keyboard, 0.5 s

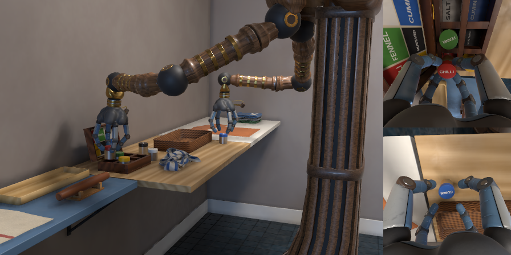R 186 412 2557, -1 100 0, -92 -1 -39, 79, tips 0 -49 179, 50 0 179, 0 50 179, -50 0 179. L -344 395 1926, -11 99 4, 92 8 39, 42, tips 0 31 178, 31 0 178, 0 -31 178, -31 1 178. Base. Camera 494, 0 16 99, 100 -1 0

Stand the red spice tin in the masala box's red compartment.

L> f13 x15
